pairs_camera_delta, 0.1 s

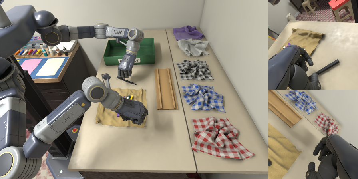R 3 123 669, 7 71 70, 99 -12 2, 9, tips 18 30 106, 18 64 108, 6 43 74, -10 40 66, -22 39 60. L -50 -72 956, 7 72 69, 53 -61 58, 10, tips 18 -29 107, 18 -65 108, 7 -43 74, -10 -40 66, -21 -39 59. Base. Camera 641, -7 -72 -70

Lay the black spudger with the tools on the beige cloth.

R: grip=+1 thumb thumb_x=+0 thumb_y=+0 thumb_z=+0 index index_x=+0 index_y=+0 index_z=+0 middle middle_x=+0 middle_y=+0 middle_z=+0 ring ring_x=+0 ring_y=+0 ring_z=+0 little little_x=+0 little_y=+0 little_z=+0 | L: position x=+0 y=+1 z=+2 grip=+1 thumb thumb_x=+0 thumb_y=-1 thumb_z=+0 middle middle_x=+0 middle_y=+0 middle_z=+0 ring ring_x=+0 ring_y=+0 ring_z=+0 little little_x=+0 little_y=+0 little_z=+0
